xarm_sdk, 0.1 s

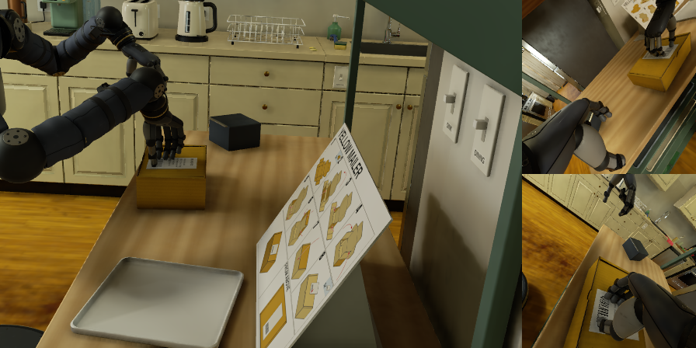R 519 -26 949, 0 0 -100, 16 99 0, 34, tips 14 22 124, 21 71 125, 4 71 125, -12 72 122, -28 74 109. L 428 310 1022, 8 -3 -100, -94 34 -9, 70, tips 15 -5 125, 24 -89 126, 6 -89 126, -10 -40 66, -22 -39 60. Base. Camera 752 -1356 1425, 1 94 -35, 100 1 5
right.set_servo_cartesian([518.9, -26.4, 949.3, 179.8, 0.2, 170.6])
right.set_gripper_position(298)
right.move_thumb(14.5, 22.3, 124.2)
right.move_index(20.5, 70.8, 124.9)
right.move_middle(4.0, 71.1, 124.8)
right.move_ring(-12.5, 72.1, 121.8)
right.move_little(-27.9, 74.2, 108.8)
left.set_servo_cartesian([427.6, 310.4, 1022.3, -175.0, 0.1, -109.8])
left.set_gripper_position(617)
left.move_thumb(15.3, -4.6, 124.8)
left.move_index(23.5, -89.2, 125.6)
left.move_middle(6.1, -89.3, 125.6)
left.move_ring(-10.0, -40.3, 65.8)
left.move_little(-21.7, -39.5, 59.5)
base.move(0.0, 0.0, 0.0)

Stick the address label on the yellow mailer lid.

right.set_servo_cartesian([519.0, -30.6, 962.7, 180.0, -0.2, 170.6])
right.set_gripper_position(299)
right.move_thumb(15.3, 22.1, 124.5)
right.move_index(20.5, 70.6, 125.1)
right.move_middle(4.1, 72.0, 125.2)
right.move_little(-27.8, 74.0, 108.8)
left.set_servo_cartesian([428.5, 310.4, 1022.1, -175.0, 0.0, -109.8])
left.set_gripper_position(612)
left.move_thumb(15.4, -4.7, 124.8)
left.move_index(23.5, -89.4, 125.6)
left.move_middle(6.0, -89.4, 125.6)
left.move_ring(-10.1, -40.3, 65.6)
left.move_little(-21.7, -39.5, 59.3)
